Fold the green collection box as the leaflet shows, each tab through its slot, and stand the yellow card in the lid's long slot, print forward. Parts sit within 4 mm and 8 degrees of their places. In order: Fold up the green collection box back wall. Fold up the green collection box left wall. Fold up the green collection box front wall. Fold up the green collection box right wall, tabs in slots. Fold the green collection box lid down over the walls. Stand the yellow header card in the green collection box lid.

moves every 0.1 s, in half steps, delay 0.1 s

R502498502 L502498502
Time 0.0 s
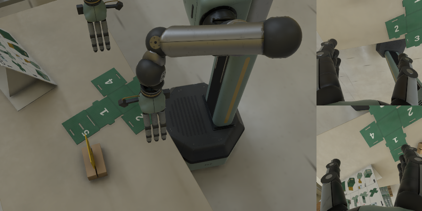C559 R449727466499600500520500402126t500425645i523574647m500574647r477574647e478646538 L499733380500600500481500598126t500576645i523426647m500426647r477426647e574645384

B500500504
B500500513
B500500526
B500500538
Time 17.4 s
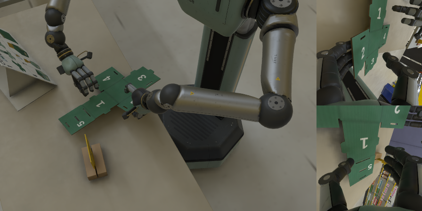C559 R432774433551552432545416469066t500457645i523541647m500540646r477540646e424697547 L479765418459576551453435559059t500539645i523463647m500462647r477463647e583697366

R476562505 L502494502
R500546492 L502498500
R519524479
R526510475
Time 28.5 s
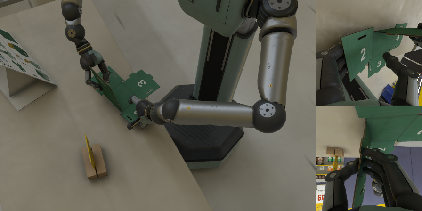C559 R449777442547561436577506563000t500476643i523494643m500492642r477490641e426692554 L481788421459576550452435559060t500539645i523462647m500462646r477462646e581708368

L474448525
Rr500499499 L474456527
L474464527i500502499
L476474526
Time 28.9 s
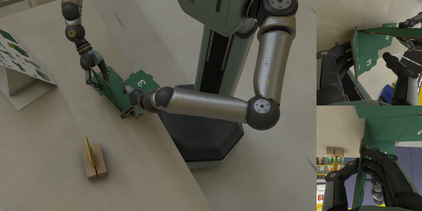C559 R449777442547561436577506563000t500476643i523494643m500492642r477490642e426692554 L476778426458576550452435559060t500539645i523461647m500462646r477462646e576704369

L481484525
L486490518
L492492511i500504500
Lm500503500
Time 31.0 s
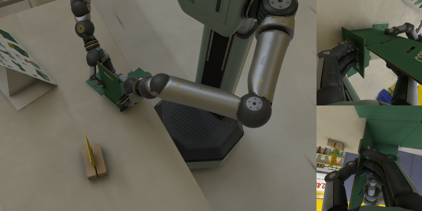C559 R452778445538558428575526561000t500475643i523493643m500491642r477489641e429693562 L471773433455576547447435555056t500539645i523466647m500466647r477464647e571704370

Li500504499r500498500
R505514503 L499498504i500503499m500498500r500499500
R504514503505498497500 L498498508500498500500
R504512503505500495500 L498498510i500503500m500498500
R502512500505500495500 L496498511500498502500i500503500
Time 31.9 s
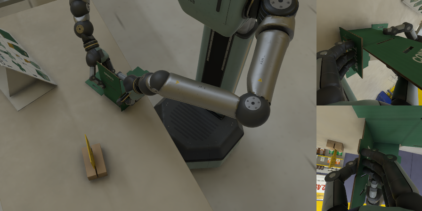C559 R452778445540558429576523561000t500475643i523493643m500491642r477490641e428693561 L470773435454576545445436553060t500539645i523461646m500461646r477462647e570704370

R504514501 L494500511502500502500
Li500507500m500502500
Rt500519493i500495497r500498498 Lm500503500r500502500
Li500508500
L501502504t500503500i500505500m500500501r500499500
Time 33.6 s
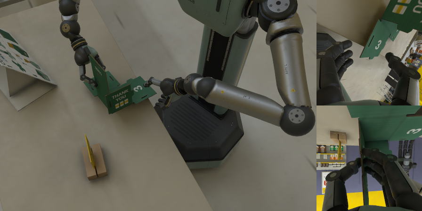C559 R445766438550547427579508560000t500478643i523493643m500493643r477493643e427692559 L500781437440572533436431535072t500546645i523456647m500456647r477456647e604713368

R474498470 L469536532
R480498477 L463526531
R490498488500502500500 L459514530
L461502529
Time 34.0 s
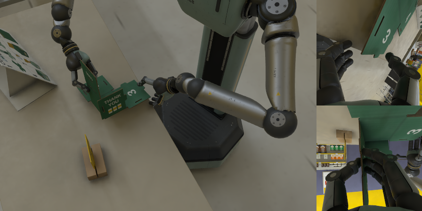C559 R439766432551546427579508560000t500477643i523493643m500493643r477493642e425693552 L492789443439572533437431535072t500546645i523456647m500456647r477456647e595721371

L464498527e447504507
R502502502500500502500 L466498526
R502516500500500508500 L466498526
R504528501501498515500 L469498522
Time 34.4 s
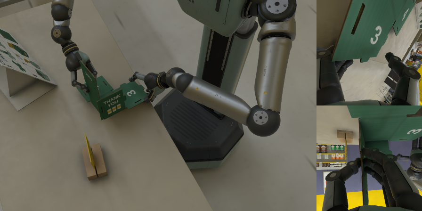C559 R439766432550547427580508560000t500477643i523493643m500493643r477493643e425693552 L484789449439572533437431535072t500546645i523456647m500456647r477456647e583723373

R508534502502498519500 L481498514
R508536502504498519500
R508532500503498515500
R508528500501500513500
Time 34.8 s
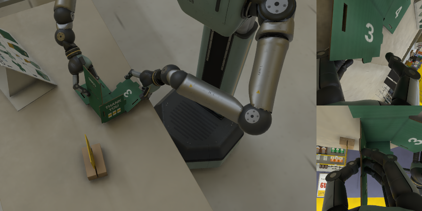C559 R439774432544554428577517561000t500477643i523494643m500492643r477492642e425693550 L480789452439572533437431535072t500546645i523455647m500456647r477456647e578724374

R506524501502500511500 Li500502500
R507522504501498506500i500491495m500493496r500496498
R509522506501498504500i500490495r500499500
R511524508503500505500
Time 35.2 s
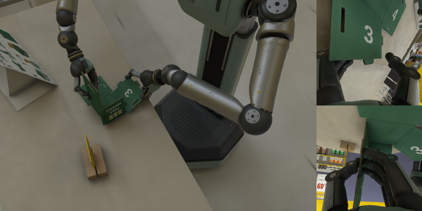C559 R439777432541556428576522561000t500476643i523495643m500491642r477488640e424694548 L480789452439572532437431535072t500546645i523455646m500456647r477456647e578724374

R512524511
R515522515t500520493i500493497m500496498
R518522520 Li500502500
R520520521
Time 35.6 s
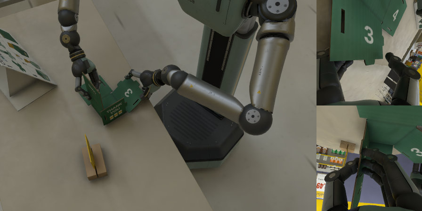C559 R440778432539557428576524560000t500474643i523494643m500490642r477488640e424694549 L480789452439572533437431535072t500546645i523455646m500456647r477456647e578724374

R519520518
Ri500493496
Rt500521492
hold
L498492498
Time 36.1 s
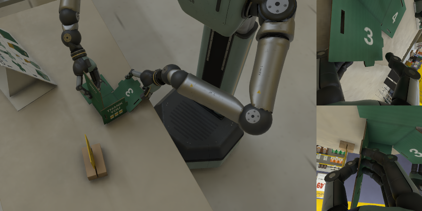C559 R441778433539557428576525560000t500474643i523494643m500490642r477488640e425694550 L480789452439572532436431534072t500546645i523456646m500456647r477456647e578724374

L496470489502504500500
L494448480502506500500
L485442474i500501501
L476450477
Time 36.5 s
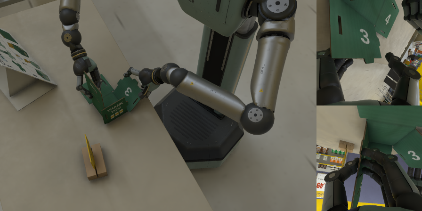C559 R441778433539557428576525560000t500474643i523494643m500490642r477488640e425695551 L479782449439572534437430535072t500546645i523456646m500456647r477456647e578720373

L472458478
L474470478
L475478481
L481486484
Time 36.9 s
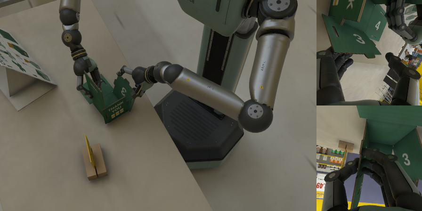C559 R441778433539557428576524560000t500474643i523494643m500490642r477488640e425695551 L473774444439572535438430535072t500546645i523455647m500456647r477456647e575714371

L484490487i500503499
L486492489
L488494489
L488496489
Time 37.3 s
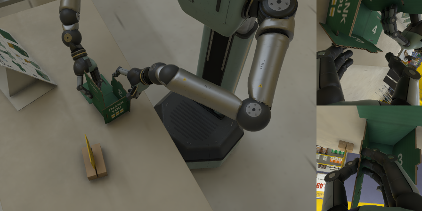C559 R441778433539557428576524560000t500474643i523494643m500490642r477488640e425694551 L469772442440572534437430535072t500546645i523455647m500456647r477456647e573712371

L488496489
L486496487
L486496487
L484496487i500505500
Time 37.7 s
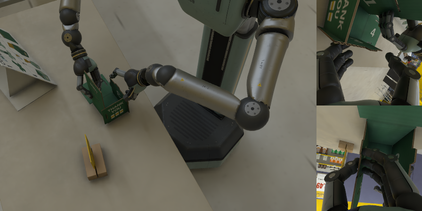C559 R441778433539557428576525560000t500474643i523494643m500490642r477488640e425694551 L467772440440572535437431535072t500546645i523453646m500456647r477456647e572711372

Li500507500
Li500509501
Li500511501
Li500512501
R511518508 L498498498t500503500i500511501m500497500r500498500
R507514506 L516498499t500507500i500507501m500494500r500494500
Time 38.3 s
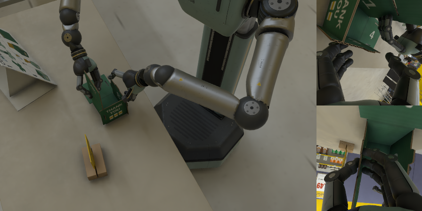C559 R441778433539557428576524560000t500474643i523494643m500490642r477488640e425695551 L466772438440573534436431535072t500545645i523450646m500456647r477456647e571711372

R504510503 L535500497502502502500t500510500i500502501m500491500r500491500
R504510503 L546502477509496494500t500511500i500494501m500489500r500489500
R504510503502498500500 L542502456519490488500t500512500i500485500m500489500r500489500
L535502440526486485500t500513500i500483500m500488500r500488500e554490487
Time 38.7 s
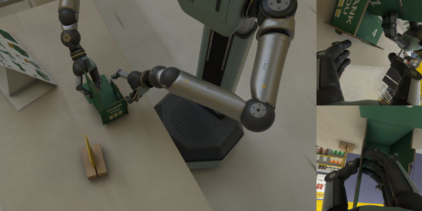C559 R441778433539558428576523561000t500475643i523496644m500491642r477488640e425694550 L471772436441572535435431532089t500554645i523453647m500447647r477447647e577711370

L528502436528484485500t500512500i500484499m500489500r500488500
L524502434528484483500t500510500i500487499m500489500r500489500
Rt500519493i500490495m500495497 L524504436528484483500t500509500i500491499m500492500r500492500
L520504443528484483500i500493500m500493500r500494500
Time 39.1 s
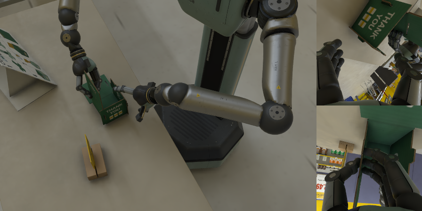C559 R441778433539558429576523561000t500475643i523496644m500491642r477488640e425694550 L478772423445571543424435510117t500568645i523433647m500433647r477432647e588709367

L514504452528484483500t500506500i500496500
L504504462528484483500
L495506476528484483500
L486506489528484483500m500501500
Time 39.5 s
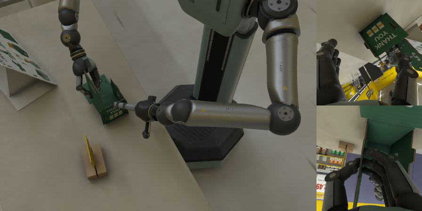C559 R441778433539558429576523561000t500475643i523496644m500491642r477488640e425694550 L480773412448568551417446487126t500576645i523426647m500425647r477426647e592710367

L483508492528484483500
L482508496528484483500
L482508498528484483500
L482508498528484483500
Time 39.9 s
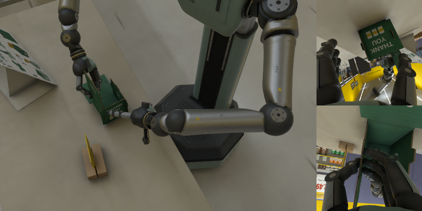C559 R441778433540558429576523561000t500475643i523496644m500491642r477488640e425694550 L477775410449563559414462467126t500576645i523426647m500426647r477426647e588713369

L482508498528484483500
L480508498528484483500
L482510498528484483500
L482508498528484483500
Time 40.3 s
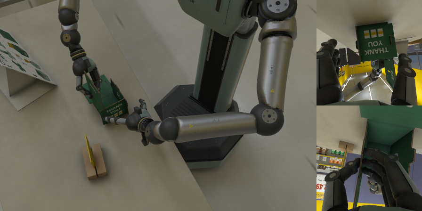C559 R441778433540558429576523561000t500475643i523496644m500491642r477488640e425694550 L472777410450556565415482450126t500576645i523426647m500426647r477426647e583718371

L484506497523486486500
L492504500514492493500
L498500500
hold
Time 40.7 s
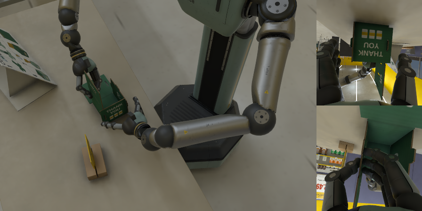C559 R441778433540558429576523561000t500475643i523496644m500491642r477488640e425694550 L469779410449550569420500441126t500576645i523426647m500426647r477426647e580721373

L502500500500500500500
L500502502
L486508507500506500500
L475514513500510500500
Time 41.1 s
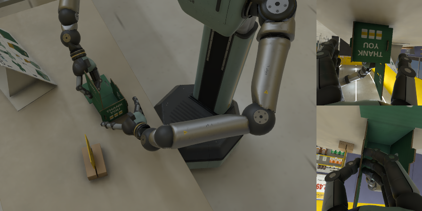C559 R441778433540558429576523561000t500475643i523496644m500491642r477488640e425694550 L468779410449550570419500441126t500576645i523426647m500426647r477426647e579721373

L474516517500508500500
Rt500518494i500489495m500494497 L479516520500504500500
L485516523
L487514524
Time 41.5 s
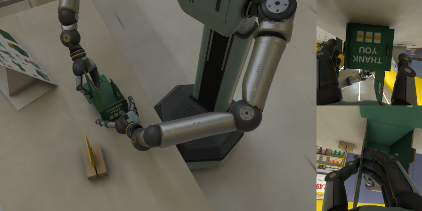C559 R441778433540558429576523561000t500475643i523496644m500491642r477488640e425694550 L463783414453550572416500445126t500576645i523426647m500426647r477426647e570721376

L487514522
L488512520
L494506511
hold
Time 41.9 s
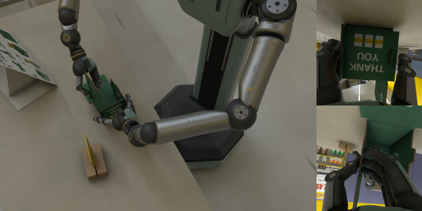C559 R441778433540558429576523561000t500475643i523496644m500491642r477488640e425694550 L460786418453550572416500445126t500576645i523426647m500426647r477426647e567723378

L502500500
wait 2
Lr500501500
hold
L500500498
hold
Lr500501501
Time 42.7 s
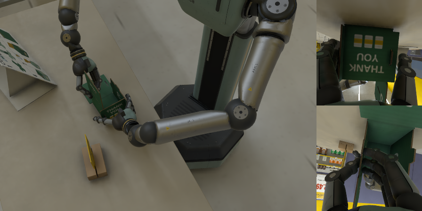C559 R441778433540558429576523561000t500475643i523496644m500491642r477488640e425694550 L460786418453550572416500445126t500576645i523426647m500426647r477426646e567724378

L502498500
Lt500499500r500502501
Lt500496500i500504500m500503500
Lt500492500i500507500m500507500r500501500
Lt500490499i500510500m500510500
Lt500490499i500510499m500510499
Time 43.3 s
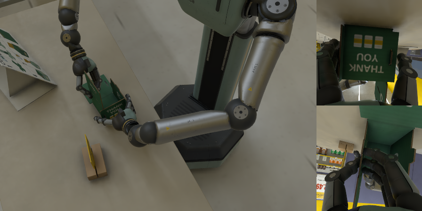C559 R441778433540558429576523561000t500475643i523496644m500491642r477488640e425694550 L460786418452550572416500445124t500572646i523430647m500430647r477426646e567724378

Ri500489494m500494496 Lt500491499i500510500m500497500
Lt500493500i500510500
Lt500505500i500506500
Lt500500502i500504501m500509501r500505502
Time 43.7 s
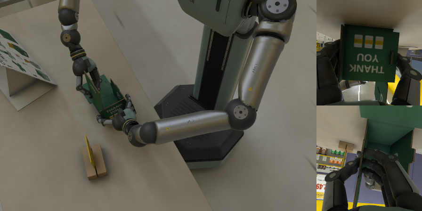C559 R441778433540558429576523561000t500475643i523496644m500491642r477488640e425694550 L460786418452550572416500445114t500562645i523440646m500430646r477426646e567724378

Lt500492503i500507502m500513502r500508503
Lt500484503i500510502m500514502r500510503
Li500510501m500509501r500507502
Lt500485502i500511501m500509501
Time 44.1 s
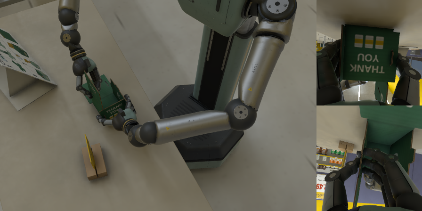C559 R441778433540558429576523561000t500475643i523496644m500491642r477488640e425694550 L460786418452550572416500445109t500563646i523441647m500436647r477431648e567724378

Lm500509501r500502500
Lm500510502
Rt500517494
R504506503t500508498i500495497m500497498
R504500501t500499500i500499500m500500501
R502498500i500501500m500501500r500501500
hold
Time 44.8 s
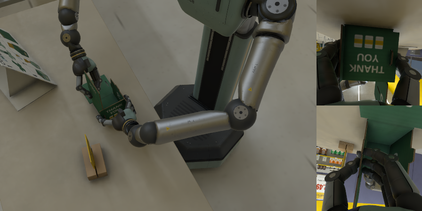C559 R441777433540558429576523561000t500474644i523496644m500491642r477488640e425694550 L460786418452550572417500445109t500563646i523441647m500436647r477433648e567724378

Rt500500499i500501500m500501500r500502501
R504498501t500499500i500501500m500502500r500503501
Rt500495500i500507500m500508500r500508501
Rt500489501i500514500m500517502r500516503
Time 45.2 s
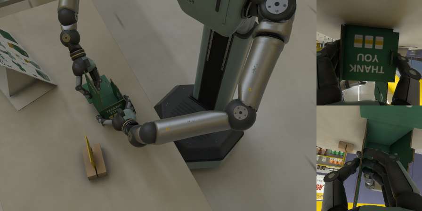C559 R441777433540558429576523561003t500472643i523498644m500493643r477490641e425694550 L460786418452550572416500445109t500563646i523441647m500436647r477433648e567724378

R498488512t500486501i500521502m500525504r500522504
R488474528t500486501i500524502m500526504r500531505
R482466539t500487501i500521502m500525502
R481464543500500498500t500487501i500520501m500522501r500525502
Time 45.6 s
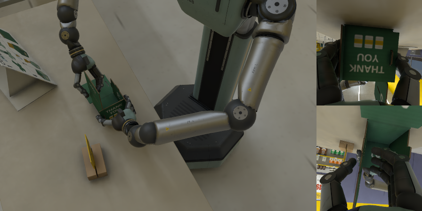C559 R439775436540558429576523561037t500460644i523517646m500516646r477512645e426693554 L460786418453550572416500445109t500563646i523441647m500436647r477433648e567724378

R479468541504506493500t500487500i500517500m500518500r500520500
R482476539510514482500t500492500
R487486534514520474500t500496500 Li500512501m500512502r500500501
R490492527514522474500t500500499r500503500
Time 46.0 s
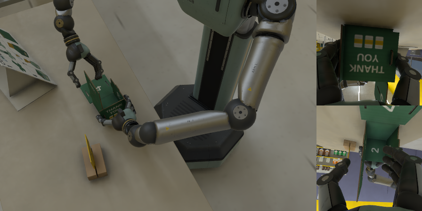C559 R434769445540558429580516558074t500447645i523538646m500538647r477538647e429691563 L460786418453550572416500445109t500563646i523441647m500436647r477433648e567724378

R493496523514522474500t500502500
R493496523514522472500
R491496523514522472500t500503500
R491496523514522474500t500503500
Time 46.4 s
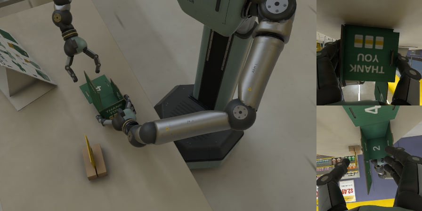C559 R432768451540557428590492544075t500447645i523540646m500540646r477541646e431691568 L460786418453550572416500445109t500563646i523441646m500437647r477431648e567724378

R493496523514522474500t500503500
R493496523514520472500t500503500
R493496523514522472500t500503500
R491494523514522474500t500504500
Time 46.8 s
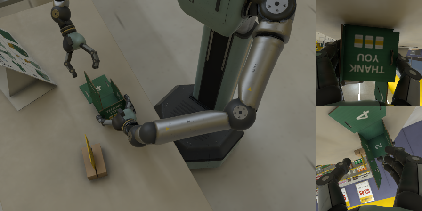C559 R430767456540556428591470527072t500450645i523540646m500540646r477541646e433691572 L460786418453550572416500445109t500563646i523441646m500437647r477431648e567724378

R493494523514522474500
R493496523514522472500t500504500
R496496518510516480500
R498496508t500504500
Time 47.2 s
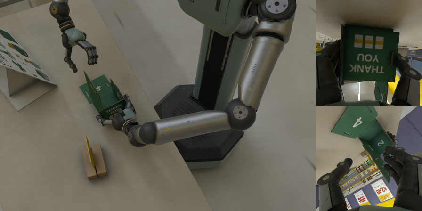C559 R428767461539555427586449508069t500454645i523540646m500540646r477541646e436691576 L460786418453550572416500445109t500563646i523441646m500437647r477431648e567724378

hold
R502498500502500500500t500502500
hold
R504498501500500500500
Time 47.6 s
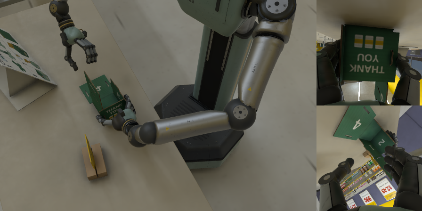C559 R427766462539556427584446504066t500457645i523540646m500540646r477541646e436691577 L460786418453550572416500445108t500563646i523441646m500437647r477431648e567724378

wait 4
L504498501
hold
hold
R502498500500502498500 Lt500486502r500501500
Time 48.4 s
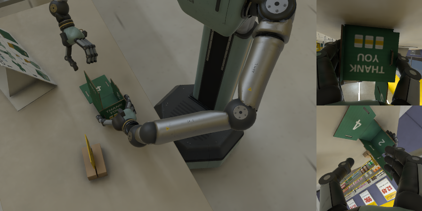C559 R427766462539556427584446504066t500457645i523540646m500540646r477541646e436691577 L460786418452550572416500445108t500563646i523441646m500437647r477431648e567724378

R498498508506510489500
R495498515510518480500
R496500518514522474500
R499502516514522472500 L504494501
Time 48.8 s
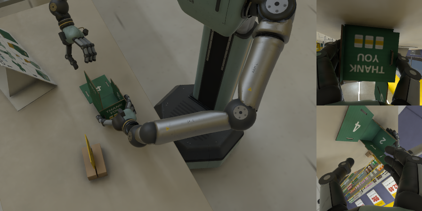C559 R426766464538556426578437493066t500457645i523540646m500540646r477541646e437691578 L460786418453550572416500445109t500563646i523441646m500437647r477431648e567724378

R500506510514522474500 L502482500
R501508506514524474500 L502468500
R505510503512524474500 L502454500
R507514504512524474500 L504446499
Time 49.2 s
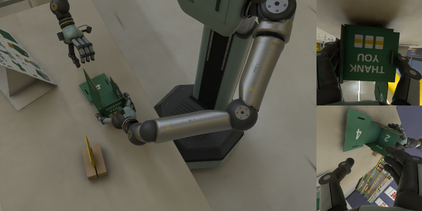C559 R425768466537555425560425474066t500457645i523540646m500540646r477541646e438691579 L460781418453550572416500445109t500563646i523441646m500437647r477431648e568723377

R506514501513524476500 L504464501m500512502
R506514499513524476500
R508516500512524474500
R508520500511524476500
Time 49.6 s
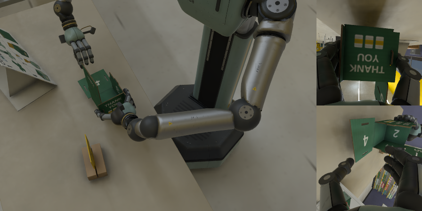C559 R426772466534555424539418458066t500457645i523540646m500540646r477541646e438692580 L460776418452550572417500445108t500563646i523441646m500437646r477431648e569720376

R506536499510518482500
R507550495507512487500
R511552488
R516546481500504498500e477508464
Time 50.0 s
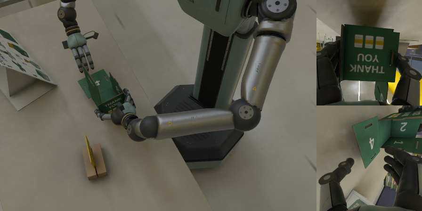C559 R427781465532556424522417449066t500457645i523541646m500540646r477541646e437693577 L460776418452550572416500445108t500563646i523441646m500437646r477431648e569720376

R522526472500502500500
R526506463
R531500461 L504510499m500513503r500499500
R529498461 L504526501
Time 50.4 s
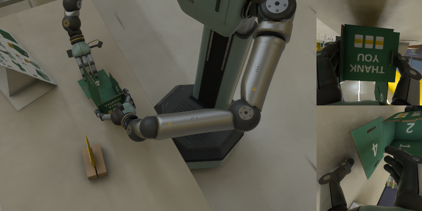C559 R432786458532556423521417449066t500457645i523541646m500540646r477541646e433695571 L460776418452550572416500445108t500563646i523441646m500437647r477431648e569720376

R517498477 L502534502
L502532502
L502528500
L502524500
